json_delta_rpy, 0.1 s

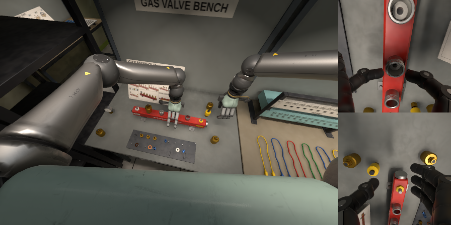R 517 -291 178, -1 1 -100, -100 -2 1, 55, tips 0 -37 144, 23 35 146, 0 36 147, -23 36 147. L 534 -16 100, 1 0 -100, 99 -17 1, 32, tips 0 26 129, 23 -92 138, 0 -24 130, -23 -93 136. Base. Head 2 57. Camera 127 1 751, 54 2 -84, 4 -100 0

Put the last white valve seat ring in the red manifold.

{"left": {"position": {"x": -3.1, "y": -0.4, "z": 3.6}, "index": {"index_x": 0.0, "index_y": -4.9, "index_z": -4.4}}}
